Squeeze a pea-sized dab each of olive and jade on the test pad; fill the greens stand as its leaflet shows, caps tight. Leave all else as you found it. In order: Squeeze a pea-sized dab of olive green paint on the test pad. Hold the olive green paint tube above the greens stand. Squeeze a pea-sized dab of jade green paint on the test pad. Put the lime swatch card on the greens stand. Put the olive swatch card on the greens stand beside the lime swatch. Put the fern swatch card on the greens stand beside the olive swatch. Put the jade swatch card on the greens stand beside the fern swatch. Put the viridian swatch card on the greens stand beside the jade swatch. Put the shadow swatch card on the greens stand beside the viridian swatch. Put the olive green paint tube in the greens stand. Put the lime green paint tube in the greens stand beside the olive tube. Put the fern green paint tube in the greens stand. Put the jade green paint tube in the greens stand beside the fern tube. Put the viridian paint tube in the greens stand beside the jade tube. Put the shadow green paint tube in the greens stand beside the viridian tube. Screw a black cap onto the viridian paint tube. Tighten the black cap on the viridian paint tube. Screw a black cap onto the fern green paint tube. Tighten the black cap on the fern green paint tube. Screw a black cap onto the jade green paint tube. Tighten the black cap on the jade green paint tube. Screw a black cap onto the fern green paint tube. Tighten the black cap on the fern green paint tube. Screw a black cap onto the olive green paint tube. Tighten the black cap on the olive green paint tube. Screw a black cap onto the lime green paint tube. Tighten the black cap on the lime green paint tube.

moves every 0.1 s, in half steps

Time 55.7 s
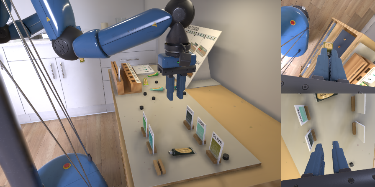C525 R525562374500600501402500478021e449520390 L408555522516599506581483556008e344519464

R571524395
R566526399
R558524413
R549520427
R535514450
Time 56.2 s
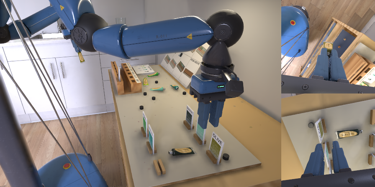C525 R542568349500600501402500478021e468511378 L408555522516599506581483556008e344519464

R520510472
R509504489
hold
hold
R500500500
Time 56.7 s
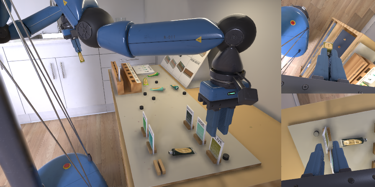C525 R544570345500600500402500478021e471509376 L408555522516599506581483556008e344519464

hold
R503504500500502500500
R504510499
R504520499
R504528499
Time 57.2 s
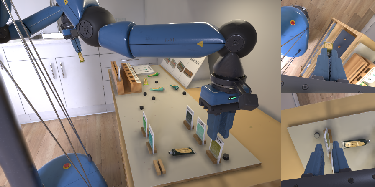C525 R545573345500600500402500479021e471508376 L408555522516599506581483556008e344519464

R501528499
R499524499
R497514500
hold
R500500500
R500500500500500500479
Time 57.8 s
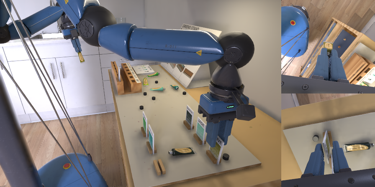C525 R545577345500600500402500479021e472508376 L408555522516599506581483556008e344519464

hold
hold
hold
hold
hold
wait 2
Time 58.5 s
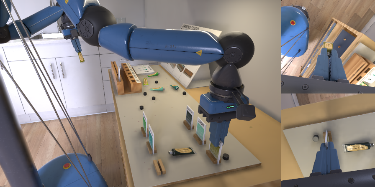C525 R545577345500600500402500479002e472508376 L408555522516599506581483556008e344519464

R500492500500500500507
R497484503500502500500
R487476515500512500500
R474472531501526501500
R456470552503542503500
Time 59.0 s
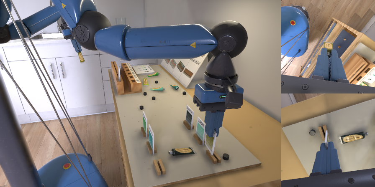C525 R541572349500600500400500493003e468511378 L409555522516599506581483556008e344519464

R443472573504556501500
R432476594504570501500
R428478609504578504500
R428484618504582504500
R429488622506582506500
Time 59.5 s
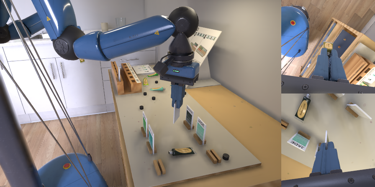C525 R523566377500600503419498558003e448520390 L408555522516599506581483556008e344519464

R431490624506582506500
R433490626504582507500
R438490625504580507500
R439488624504578507500
R443488622506576509500
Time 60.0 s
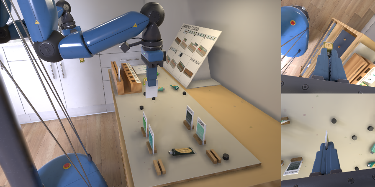C525 R506562411499600506481493598003e431523396 L408555522516599506581483556008e344519464

R446490620506576509500
R450490618504576507500
R453488618504574507500
R452488617506574509500
R451488615504576510500
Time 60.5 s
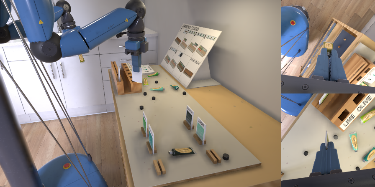C525 R492559442498599510550492586003e427523396 L408555522516599506581483556008e344519464

R445488610503578511500
R434486598504580513500
R427490583506578511500
R427496560504568510500
R439502540503552509500
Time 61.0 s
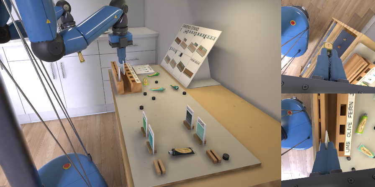C525 R474557464497599514594498535003e428523397 L408555522516599506581483556008e344519464

R456508524501536507500
R474508514501520504500
R490504507501508501500
hold
hold
hold
